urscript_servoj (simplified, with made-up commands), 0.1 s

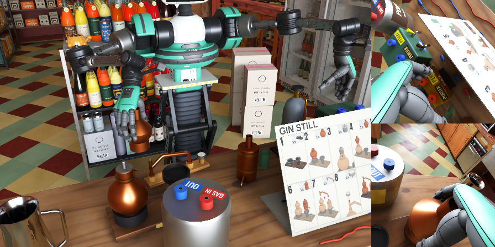R joints 72 65 -65 103 52 -79 74, 549 -326 343, 9 14 -99, 83 -56 0, 82, tips 15 -2 125, 21 93 126, 4 95 125, -13 91 121, -27 90 109. L joints 103 37 -101 44 -88 100 -83, 587 356 385, -4 -49 -87, 4 -87 49, 96, tips 15 12 123, 21 -106 124, 4 -106 125, -13 -107 122, -28 -104 102. Torso joints 432. Base. Camera 1425 -421 811, -85 24 -46, 29 96 -3
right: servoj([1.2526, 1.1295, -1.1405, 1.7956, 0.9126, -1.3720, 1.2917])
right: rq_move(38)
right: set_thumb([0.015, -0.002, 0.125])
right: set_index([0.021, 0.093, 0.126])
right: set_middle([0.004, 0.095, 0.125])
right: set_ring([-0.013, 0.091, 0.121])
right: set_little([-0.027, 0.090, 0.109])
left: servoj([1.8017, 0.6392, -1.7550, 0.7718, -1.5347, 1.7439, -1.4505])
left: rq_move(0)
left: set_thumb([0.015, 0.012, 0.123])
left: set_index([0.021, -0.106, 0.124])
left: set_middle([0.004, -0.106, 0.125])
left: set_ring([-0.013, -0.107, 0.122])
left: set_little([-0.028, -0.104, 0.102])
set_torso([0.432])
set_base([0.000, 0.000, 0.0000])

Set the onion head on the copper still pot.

right: servoj([1.2358, 1.1472, -1.1234, 1.6700, 0.9425, -1.2802, 1.1622])
right: rq_move(77)
right: set_thumb([0.016, 0.044, 0.121])
right: set_index([0.020, 0.067, 0.125])
right: set_middle([0.004, 0.079, 0.124])
right: set_ring([-0.011, 0.083, 0.121])
right: set_little([-0.027, 0.092, 0.108])
left: servoj([1.8019, 0.6402, -1.7550, 0.7727, -1.5346, 1.7439, -1.4506])
